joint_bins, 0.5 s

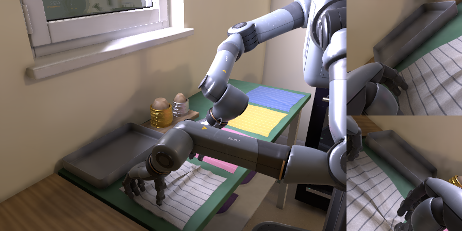R joints 76 -8 -84 68 -141 89 -72, 403 228 846, -2 0 -100, 98 -22 -2, 12, tips 17 32 124, 25 60 124, 6 62 124, -14 60 121. L joints -12 41 2 108 50 -57 -14, 482 403 810, 0 -1 -100, -95 32 0, 57, tips 16 -10 124, 27 -84 125, 6 -84 125, -16 -84 121. Torso joints 689. Base. Camera 182 950 1344, 34 -84 -43, -93 -36 -3

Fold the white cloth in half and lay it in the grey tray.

130 128 129 129 128 130 128 169 128 113 128 129 143 128 128 144 128 127 144 128 130 128 127 127 127 128 128 170 128 128 128 128 128 128 128 128 128 128 128 128 128 128 128 128
